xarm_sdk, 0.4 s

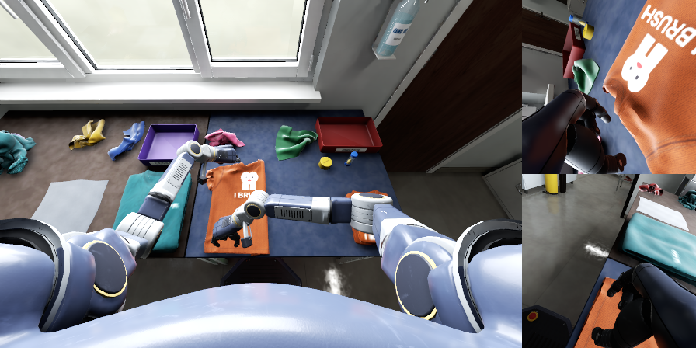R 214 125 58, -34 0 -94, 0 100 0, 32, tips 15 14 124, 15 79 126, 6 43 74, -10 41 66, -21 39 60. L 583 144 55, 47 4 -88, -8 100 0, 32, tips 15 -14 124, 15 -79 125, 6 -43 74, -10 -40 66, -22 -40 59. Base. Head 0 60. Camera 100 1 777, 49 0 -87, 0 -100 0
right.set_servo_cartesian([214.2, 125.4, 58.3, 179.9, -19.6, 179.9])
right.set_gripper_position(285)
right.move_thumb(14.9, 14.2, 124.4)
right.move_index(15.3, 79.2, 125.7)
right.move_middle(6.2, 43.5, 74.0)
right.move_ring(-10.0, 40.5, 65.9)
right.move_little(-21.4, 39.1, 59.5)
left.set_servo_cartesian([583.2, 144.1, 54.8, 179.9, 28.1, -175.5])
left.set_gripper_position(285)
left.move_thumb(14.9, -14.0, 124.2)
left.move_index(15.0, -79.2, 125.2)
left.move_middle(6.4, -43.1, 74.1)
left.move_ring(-9.9, -39.9, 65.8)
left.move_little(-21.7, -39.6, 59.4)
base.move(0.0, 0.0, 0.0)
head.move(0.1, 60.2)

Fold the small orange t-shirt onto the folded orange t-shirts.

right.set_servo_cartesian([215.8, 124.8, 57.7, 179.9, -19.6, 180.2])
right.set_gripper_position(283)
right.move_thumb(15.7, 14.4, 124.4)
right.move_index(15.3, 79.8, 125.6)
right.move_middle(6.2, 43.4, 74.0)
right.move_little(-21.1, 39.4, 60.1)
left.set_servo_cartesian([583.5, 142.6, 54.4, 179.9, 28.1, -175.9])
left.set_gripper_position(286)
left.move_thumb(14.8, -13.9, 124.0)
left.move_index(15.0, -79.2, 124.9)
left.move_middle(6.5, -43.2, 74.2)
left.move_ring(-10.2, -40.1, 65.5)
left.move_little(-21.4, -39.6, 58.6)
base.move(0.0, -0.1, 0.0)
